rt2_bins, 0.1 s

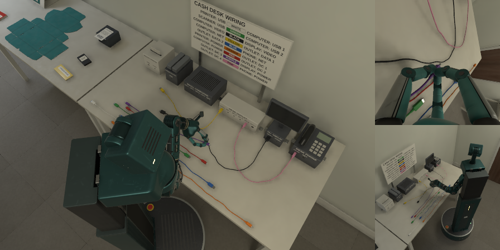R 298 314 87, 63 -39 -68, -17 -91 37, 2, tips 0 -13 152, 1 1 146, -12 7 152. Base. Camera 158 -327 1292, 4 53 -85, 99 -12 -3

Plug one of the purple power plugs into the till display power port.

0 142 123 128 128 128 142 255 128 128 128 128 128 128 128 128 128 128 128 128
